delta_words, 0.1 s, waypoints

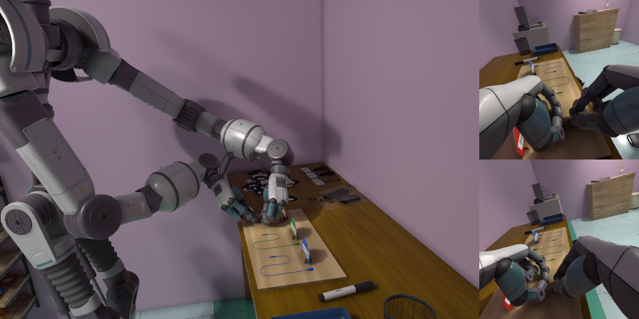R -2 506 1013, 70 71 -12, -17 0 -98, 0, tips 21 48 153, 26 65 155, 9 55 83. L 43 527 1008, -37 93 -7, -21 -1 98, 0, tips 23 -49 133, 31 -64 136, 9 -56 77. Base. Camera 535, -2 28 96, 100 8 0

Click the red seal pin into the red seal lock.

R left 1 down 1 tipright 1t500502499i500497499m500499502 L up 1 away 2 tipright 2t503491495i499512492m500499499 B500500500
